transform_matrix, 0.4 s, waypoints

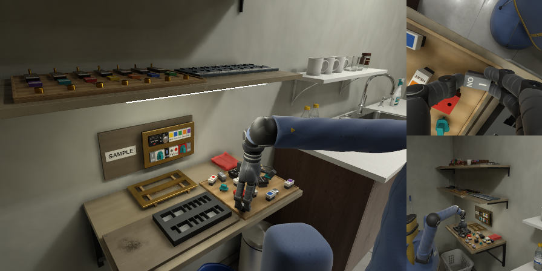R 490 -67 42, 1 1 -100, -78 63 0, 34, tips 0 -27 175, 15 25 177, -15 34 178. Base. Camera -209 233 602, 91 -17 -38, -17 -98 2
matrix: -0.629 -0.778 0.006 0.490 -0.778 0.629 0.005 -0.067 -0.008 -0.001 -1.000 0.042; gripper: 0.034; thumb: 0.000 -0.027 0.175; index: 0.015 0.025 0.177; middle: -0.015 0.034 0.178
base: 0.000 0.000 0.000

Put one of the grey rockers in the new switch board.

matrix: -0.874 -0.486 0.004 0.487 -0.486 0.874 0.000 -0.044 -0.003 -0.002 -1.000 0.061; gripper: 0.021; thumb: 0.000 -0.025 0.175; middle: -0.015 0.024 0.176
base: 0.000 0.001 0.000
